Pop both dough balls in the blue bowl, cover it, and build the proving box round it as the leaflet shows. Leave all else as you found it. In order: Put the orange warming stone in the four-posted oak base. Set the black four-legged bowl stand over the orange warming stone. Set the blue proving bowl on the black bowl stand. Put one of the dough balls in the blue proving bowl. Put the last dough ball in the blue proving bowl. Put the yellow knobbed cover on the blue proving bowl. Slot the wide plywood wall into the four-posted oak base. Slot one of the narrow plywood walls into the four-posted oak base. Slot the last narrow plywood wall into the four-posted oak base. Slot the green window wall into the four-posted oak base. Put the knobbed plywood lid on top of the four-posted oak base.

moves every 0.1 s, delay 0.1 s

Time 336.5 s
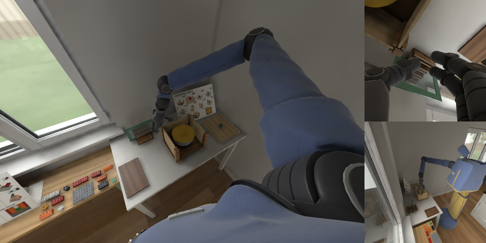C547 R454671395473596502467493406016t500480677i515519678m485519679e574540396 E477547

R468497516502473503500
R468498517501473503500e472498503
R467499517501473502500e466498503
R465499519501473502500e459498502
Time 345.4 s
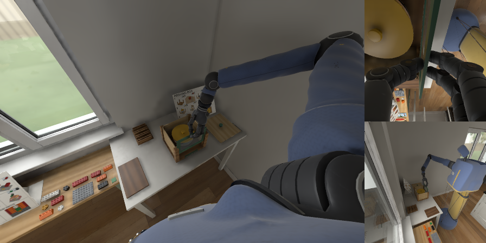C547 R518669375475594475556492417001t500487676i515511678m485510678e633540371 E477547

R500533499e500525503
R499527499e500527501
R500519498e501519500
R499510499e501507501
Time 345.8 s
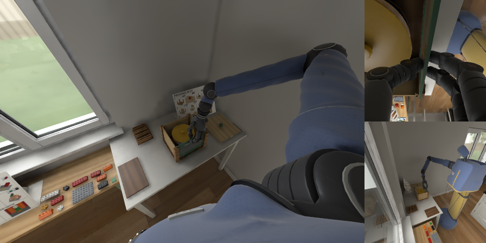C547 R518681375475594475556492417001t500487676i515511678m485510678e632548373 E477547

R499504498e501503500
R499500498501500500500e502502499
Re503501499
hold
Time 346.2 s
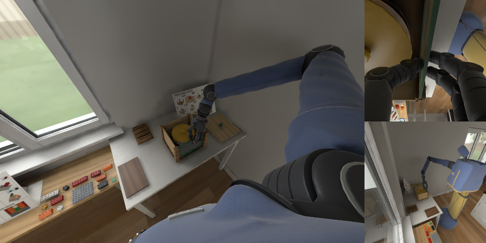C547 R518682376475594475556493417001t500487676i515511678m485510678e632549373 E477547

hold
Rt500510496i500493497m500492497
Rt500503499i500498499m500497499
Rt500499500i500501500m500501500
R500495499t500498500i500502500m500502500
R500485498500501500500t500497500i500503500m500503500
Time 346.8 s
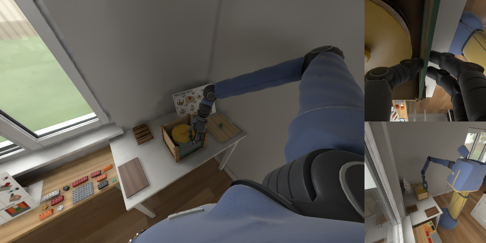C547 R518683376475594475556493417004t500486677i515513678m485512678e632549373 E477547

R500474499500503500500t500496500i500504500m500504500
R505462503500509501500t500489500i500512500m500513500e520487483
R511458509500515501500t500481500i500519500m500520500
R525470519500519501500i500517500m500518500
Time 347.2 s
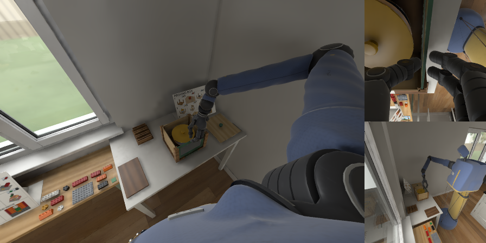C547 R521668378471594479545494411028t500474677i515524678m485524678e641544366 E477547

R535487529500522501500t500490500
R541499534500525501500
R541503535501527501500e533509464
R540505534501527501500e531509466
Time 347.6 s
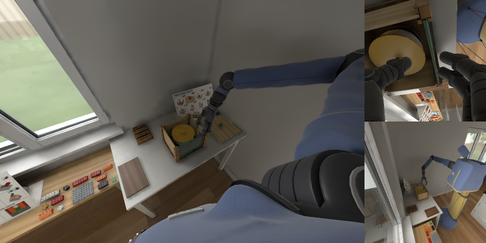C547 R534666390465593489516494401048t500464677i515534678m485535678e656547351 E477547

R538505533502528501500e527508468
R537505531502528501500
R537505530502528501500
R537505530502528500500
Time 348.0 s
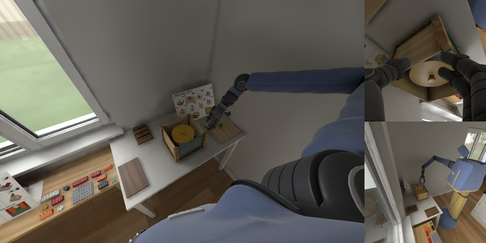C547 R551669406462592506475496403048t500464677i515535678m485535678e666551339 E477547

R536505531502528500500
R535506531502528500500
R536507532502529500500
R537508532502528500500
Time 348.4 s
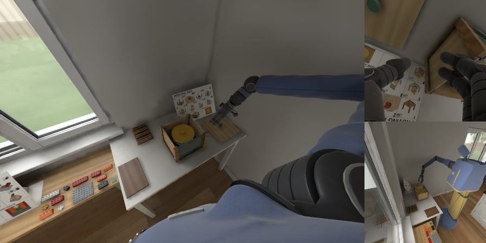C547 R567672420468592522437497422049t500464677i515535678m485535678e670553333 E477547

R537510532503528500500
R537513532503527499500
R535519531502525499500
R527530525502523499500e489502519
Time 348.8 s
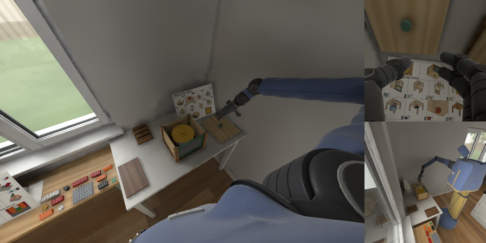C547 R584678435480591535412499453049t500464677i515535678m485535678e670554333 E477547

R518541517502521499500e484503524
R509546510502516499500e481506527
R502547502501510499500
R499539498501505499500
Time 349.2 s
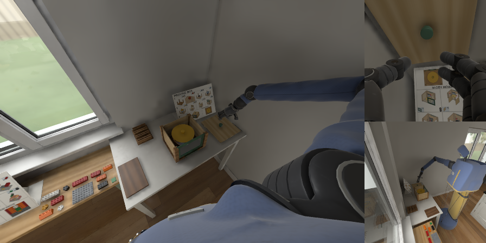C547 R592696442491591541402500479049t500464677i515535678m485535678e663556343 E477547

R499527497e491515510
R498513497e496512504
Re498505502
R498498499
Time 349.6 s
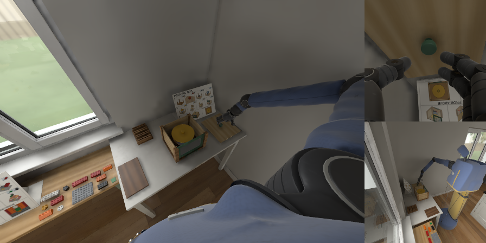C547 R591706442493591541402500482049t500464677i515535678m485535678e661560345 E477547

hold
R499500499
R499506499
R499512498
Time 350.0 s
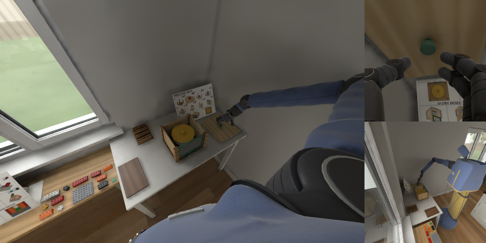C547 R591707442493591541402500482049t500464677i515535678m485535678e660560346 E477547

R498517498
R499518499
R499516499
R499512498
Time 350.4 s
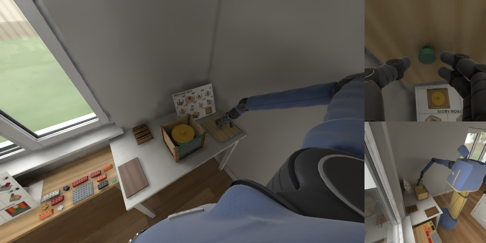C547 R591715442493591541402500482049t500464677i515535678m485535678e657563349 E477547

R499506498
R500500499501500501500
hold
R500498498
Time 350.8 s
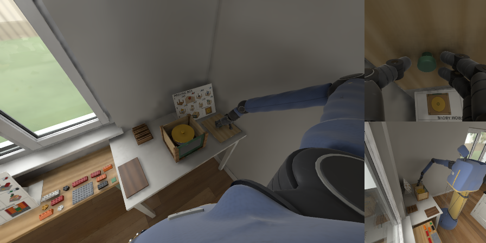C547 R591718442492590542402500481049t500464677i515535678m485535678e657564349 E477547

hold
R499499499
Rt500509500i500492500m500491500
Rt500513500i500488500m500487500
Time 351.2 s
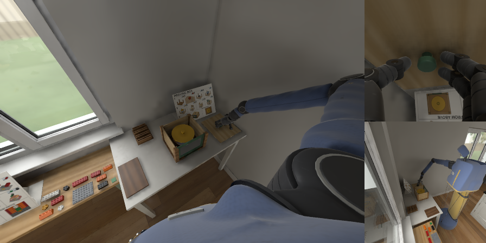C547 R591718442492590542402500481045t500466677i515533678m485533678e657564350 E477547

Rt500513499i500488500m500487499
Ri500488500m500489499
Rt500501500i500499500m500499500
Rt500512496i500493497m500491497
Rt500524490i500484493m500483493
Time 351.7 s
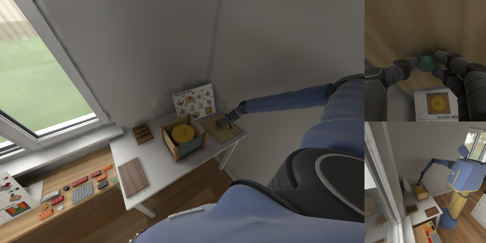C547 R591718442492590542402499481026t500476677i515524679m485523679e657564350 E477547

Rt500531484i500476490m500475489
R500491498t500530486m500476490e499495502
R499479498t500530486i500476491m500475490e503493497
R498462500e510490489
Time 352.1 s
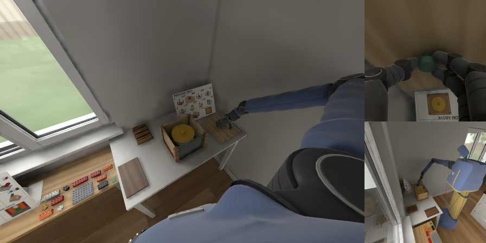C547 R591716441492590542402500481022t500478676i515523678m485522678e658562348 E477547

R499449498t500529486e513488484
R499442498500498500500e516487480
R497440498500496500500e516489479
R494442496500491500500e514490480
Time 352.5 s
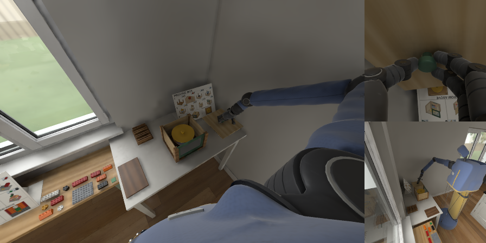C547 R591695441491590542402500479022t500478676i515523678m485522678e665556339 E477547

R488444494500486500500
R481450491500482500500
R473458487500480500500
R468468484500480500500
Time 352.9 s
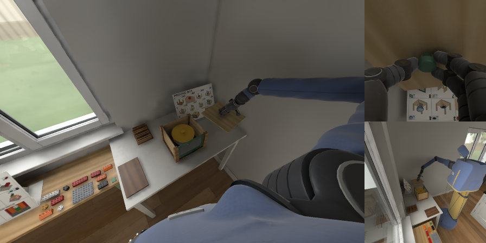C547 R585674439482590539409500459021t500478676i515523678m485522678e670553332 E477547

R465475483500480500500
R465480483500480500500
R465483483499480500500
R466485483500481500500
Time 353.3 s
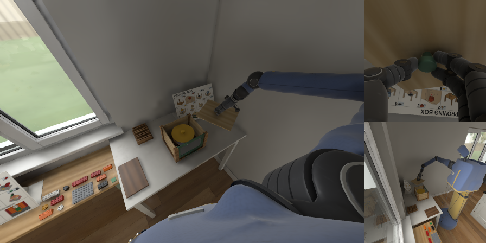C547 R571665432472591532425500434022t500478676i515523678m485522678e669552334 E477547

R465486483500480500500
R466488482500480500500
R465487483500480500500e490494514
R465488483500481500500e489492516
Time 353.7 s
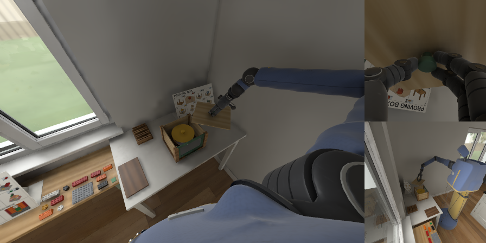C547 R556660425464591523447500415021t500478676i515523678m485522678e666551339 E477547

R465487483500481500500e487493517
R465488482499480500500e486495519
R464487482499480501500e483494520
R462488482500480501500
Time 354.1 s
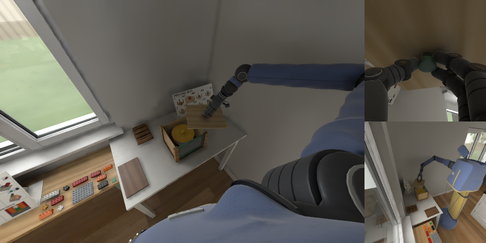C547 R541656417459591511474500404021t500478676i515523678m485522678e659548348 E477547

R461488481500481500500
R457488479500481500500
R453488477500481500500
R451492476500483500500e467490530
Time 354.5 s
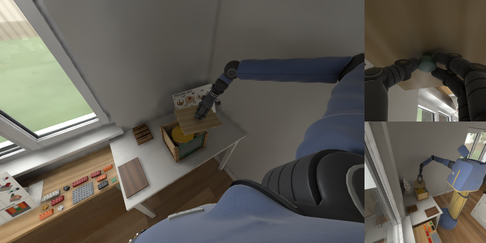C547 R523653409458591499502500400021t500478676i515523678m485522678e649546359 E477547

R451498475500487500500
R459513479500492500500
R475532486
R490538494
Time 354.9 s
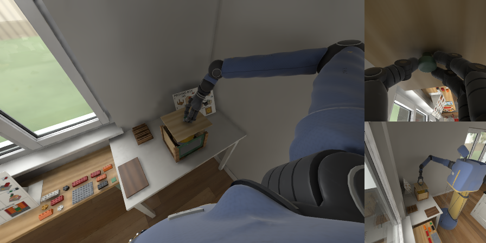C547 R505656400459591492519500402021t500478676i515523678m485522678e637545370 E477547

R498532497
R501520499e499508502
R501507499e500502500
R499499498e501499500
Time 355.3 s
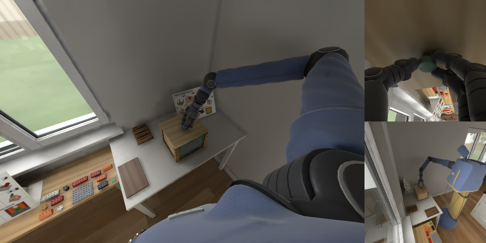C547 R504669399458591492518500402021t500478676i515523678m485522678e634549371 E477547

R499497498
hold
hold
R500498499
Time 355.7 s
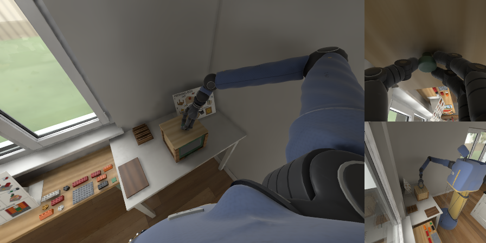C547 R504669399459591492518500402021t500478676i515523678m485522678e634550371 E477547

R500500499500501500500
R500502499
R501503498499501499500
R501503498499501499500
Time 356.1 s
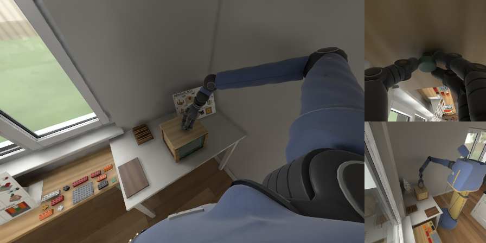C547 R504670399459591492517500402021t500478676i515523678m485522678e634550372 E477547

R500503499
R500503499
R500503499
R500503498
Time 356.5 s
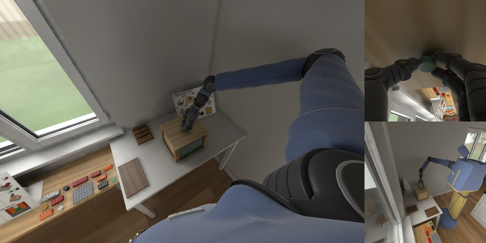C547 R504673399459591492517499401021t500478676i515523678m485522678e633551372 E477547

R499502498
R500497499
R500497499
hold
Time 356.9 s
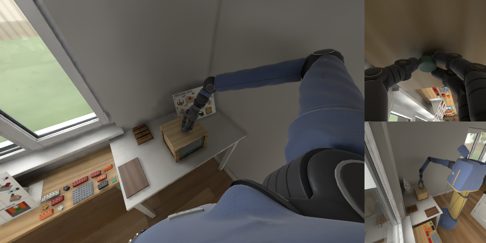C547 R504673399459591492517499401021t500478676i515523678m485522678e633552372 E477547

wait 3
R499499498t500524490i500480493m500480493
R499498498t500509497i500492498m500492498
Rt500499500i500501500m500501500
Rt500498500i500502500m500502500
Rt500498500i500503500m500503500
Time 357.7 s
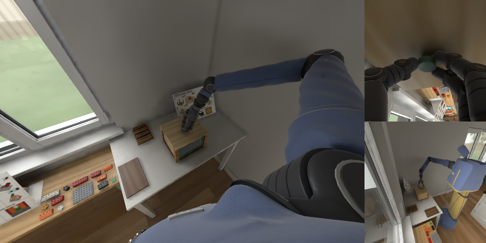C547 R504673399459591492517499401025t500476676i515524678m485523678e633552372 E477547

Rt500497500i500503500m500503500
Rt500488500i500511500m500511500
Rt500480500i500518500m500518500
Rt500475500i500524500m500524500
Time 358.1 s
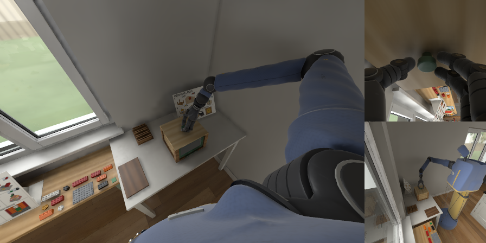C547 R504673399459591492517499401049t500464677i515535678m485535679e633552372 E477547

Rt500481500i500518500m500519500
hold
hold
hold
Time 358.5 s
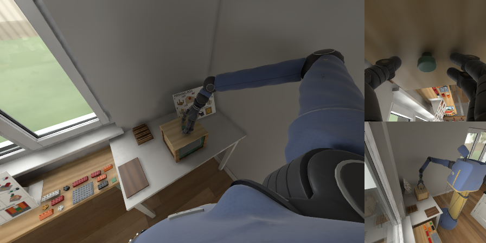C547 R504673399459591492517499401085t500445677i515553678m485553679e633552372 E477547

Ri500501500
hold
R499498499
R499496499
R500488499
R502478499
R508468499
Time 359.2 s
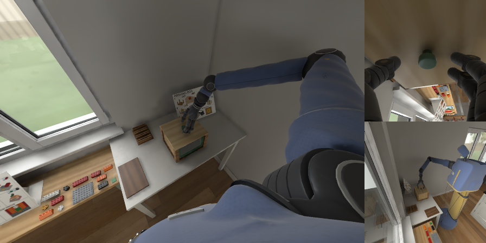C547 R505667399459591492517499401085t500445677i515553678m485553679e635550371 E477547

R515462500
R521460502e521484483
R523462502e521487482
R518470501e517493485
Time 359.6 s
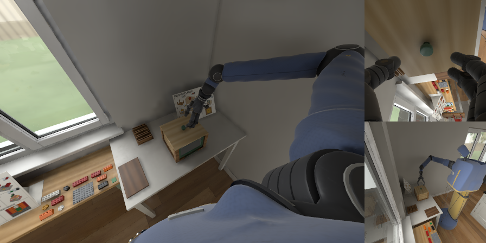C547 R513653401459591492516499401086t500445677i515553678m485553679e643545364 E477547

R513479501e512497489
R506487501e506495495
Re501498499
hold
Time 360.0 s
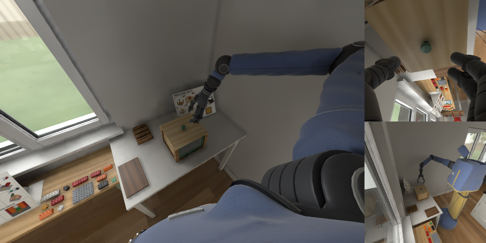C547 R516647402459591492517499401086t500445677i515553678m485553679e646543362 E477547

hold
hold
R500498498
R500498498
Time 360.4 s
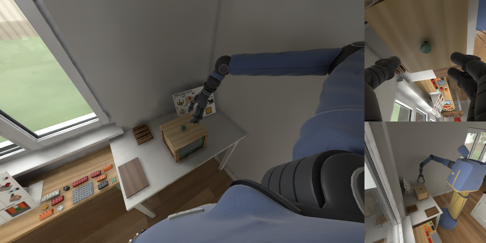C547 R516647401459591492517499401086t500445677i515553678m485553679e646543361 E477547

R500497498
hold
hold
R499499498
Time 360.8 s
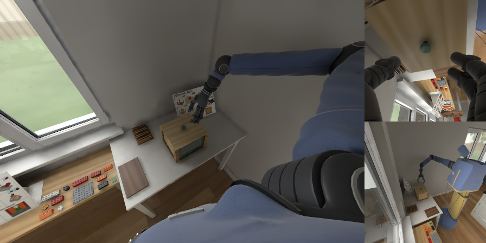C547 R517647401459591492517499401086t500445677i515553678m485553679e646542361 E477547

hold
hold
hold
hold
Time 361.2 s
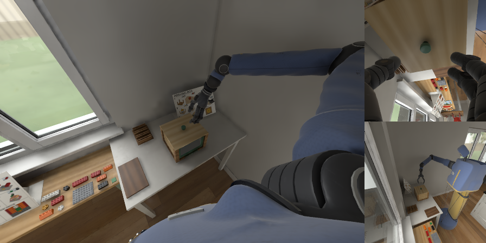C547 R517647401459591492517499401086t500445677i515553678m485553679e646542361 E477547

hold
hold
hold
hold
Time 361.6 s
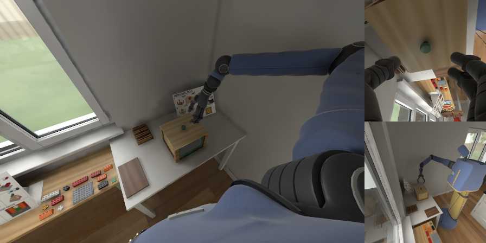C547 R517647401459591492517499401086t500445677i515553678m485553679e646542361 E477547

done
